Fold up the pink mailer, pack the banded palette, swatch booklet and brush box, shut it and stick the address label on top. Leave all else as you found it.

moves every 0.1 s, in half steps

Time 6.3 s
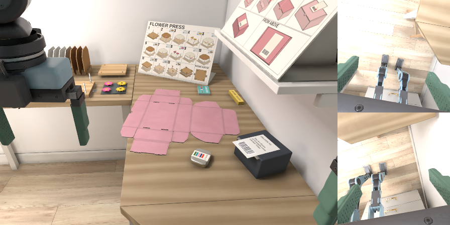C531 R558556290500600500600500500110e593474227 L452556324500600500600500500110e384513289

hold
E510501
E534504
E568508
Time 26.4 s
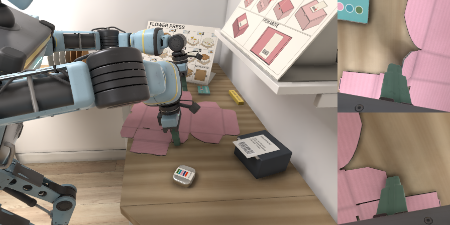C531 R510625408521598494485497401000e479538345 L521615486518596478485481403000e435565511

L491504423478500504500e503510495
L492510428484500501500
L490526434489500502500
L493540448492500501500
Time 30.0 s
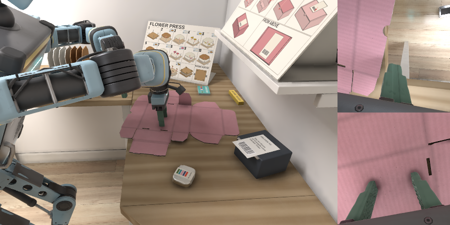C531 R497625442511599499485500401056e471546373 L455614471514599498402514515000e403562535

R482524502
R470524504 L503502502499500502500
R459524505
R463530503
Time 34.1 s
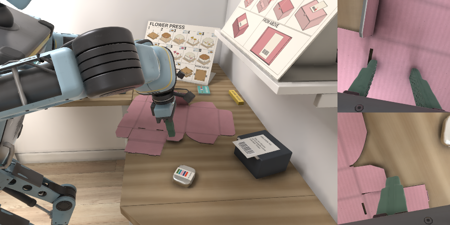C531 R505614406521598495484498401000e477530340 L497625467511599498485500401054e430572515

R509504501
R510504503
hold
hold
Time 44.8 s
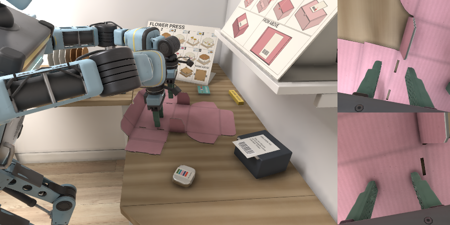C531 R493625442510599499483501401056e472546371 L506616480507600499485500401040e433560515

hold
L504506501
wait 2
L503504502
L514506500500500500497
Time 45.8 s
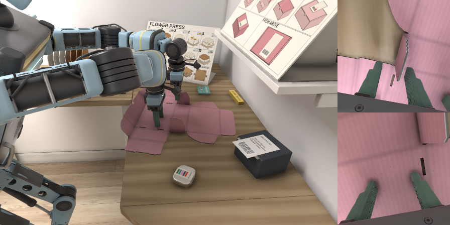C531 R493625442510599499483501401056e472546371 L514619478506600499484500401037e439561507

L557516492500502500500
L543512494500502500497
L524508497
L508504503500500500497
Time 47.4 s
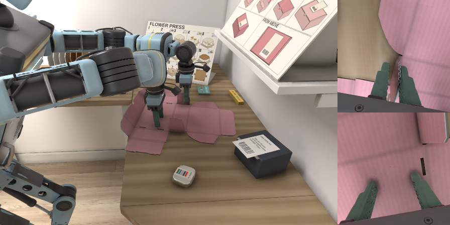C531 R493625442510599499483501401056e472546371 L522620476506600499483500402013e445562498

hold
L503504502500500500497
hold
L503504502500500500497
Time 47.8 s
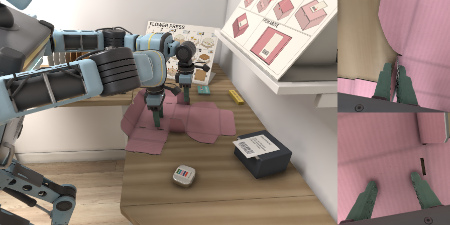C531 R493625442510599499483501401056e472546371 L522620476507600499483500402005e445562498

hold
L504504505499500502497
hold
hold
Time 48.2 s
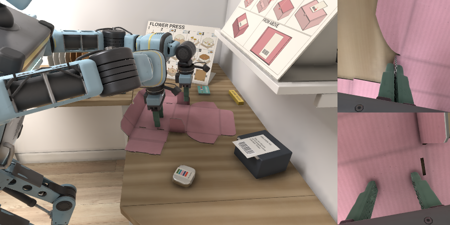C531 R493625442510599499483501401056e472546371 L522620475507600498482499402002e445562498

hold
R498544496 L496498509503500500500
L480488510502500497507
R501544496497500500500 L464480513501500496500e469484554
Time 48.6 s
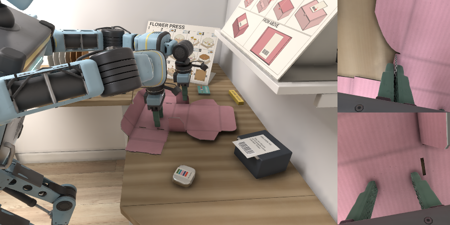C531 R493625442510600499484501401056e472546371 L520618476510599498483500402003e443562502

L454482514501500496500
R503544495 L452492512499500487500
R505544493497504500500 L453502511496502475500
L456514510493502465500
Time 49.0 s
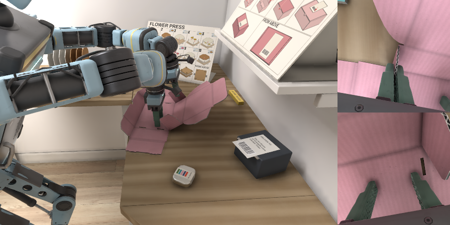C531 R493625442509600499485501401056e472546371 L511615478527596495483500401003e431561516

R507544493497506498500 L459524510495502459500
L463532508496502465500
L465542507497502483500
R507544493497506500500 L472550505503502507500
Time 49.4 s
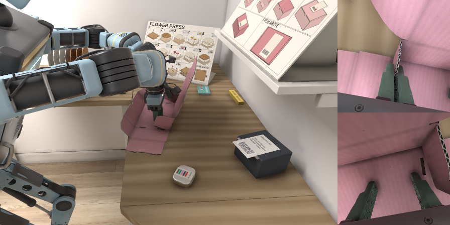C531 R493625442510599499484501401056e472546372 L505618479549587491483500401003e416565528

L478556504506500529500
L485558504506500533500e531500480
L495556504504502522500
R500518493497506498497 L502548501503502517500
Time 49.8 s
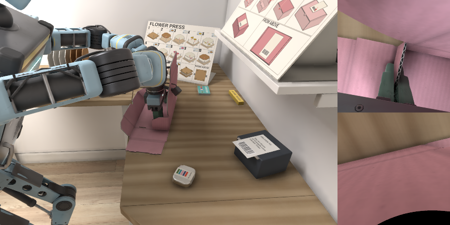C531 R493625442510600499484501401056e472546372 L501625479535593494482500402003e419565526

R489474495e499468494 L504536501504500522500
R477430494497504500497e498438486 L504536501504500525500
R474396499501502498497e496426478
R457412491507500497497e499428467 L502534501
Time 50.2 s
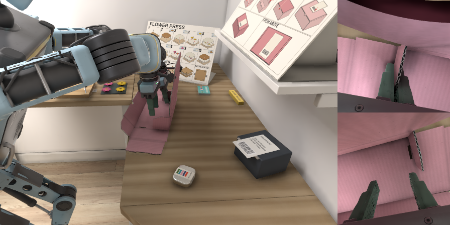C531 R487609441511599499482501402048e472536369 L501625479525597496482500402003e423564523

R438442480515500493497
R421472466519502491497
R413486460523502489497
R410498461524502487497e493448451
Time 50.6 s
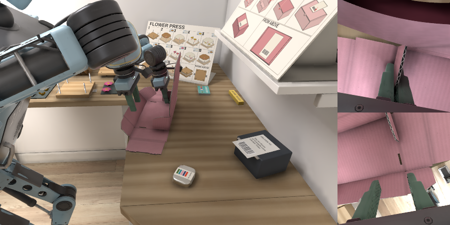C531 R470603433519597514482517403042e472522356 L501625479525597496482500402003e423564523

R407514458524502487497e490460469
R414534459521500491497e492478487
R444570468513500495497
R480598480504502501497
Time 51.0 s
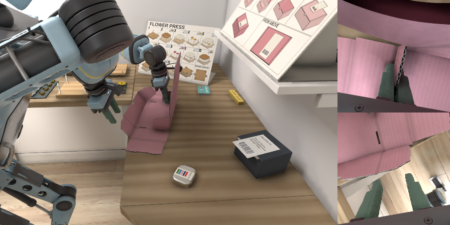C531 R454613426526593526484531406036e471518353 L501625479525597496482500402003e423564523

R519584487499502502497
R548548488499500502497e514526483
R567518489500498503497e509504467
R572504492500498503497
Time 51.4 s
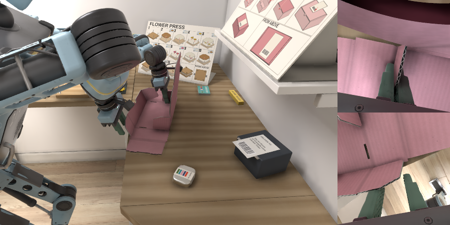C531 R464621423525593527484531406030e474525351 L501625479525597496482500402003e423564523

R574502506501498508500
R566496525501496516497
R552492547502496518500
R536490563503496517497
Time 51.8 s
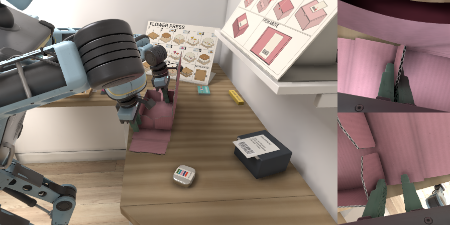C531 R474621427513595527483529406021e476528347 L502625480525597497484501401003e423564523

R516490578507496515497e501524537
R500490586506496512497 L493534490498504503507
R484486582508500506497
R480484569509502501497
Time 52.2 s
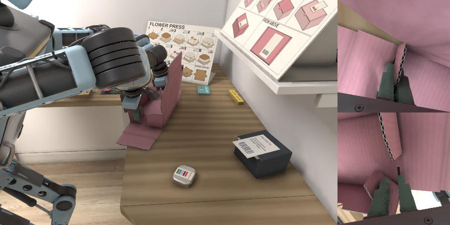C531 R472618442505596529484530406010e476533355 L503625481526597497484501401003e423564523

R475496531 L491534489498504506507
R493490510501502498497 L491534489
R514462498
R529434494500500497504e496466478
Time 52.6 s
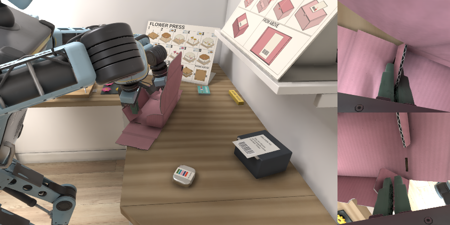C531 R471612444506595530483530406005e475531357 L502625481525597497483501401003e423564523

R538428488495502489500e489452485
R536442481488504479511e479442502
R526468477480504469500
R520494475475506463511
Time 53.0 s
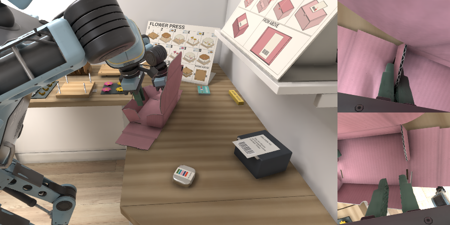C531 R477602439523595519486523404025e471520357 L502625481525597497484501401003e423564523

R517508473475508460500
R513508475476506461500e467476550
R509504484486504475500e495510524
Re522538493
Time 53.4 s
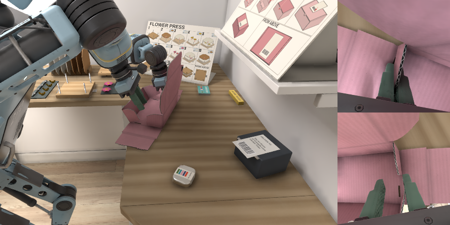C531 R479603435545589505486513402030e465516366 L502625481525597497483501401003e423564523

R504502498498500499500e533552482
Re533560482
R502502501500500500500e529560484
R503502502500500500511e524556483
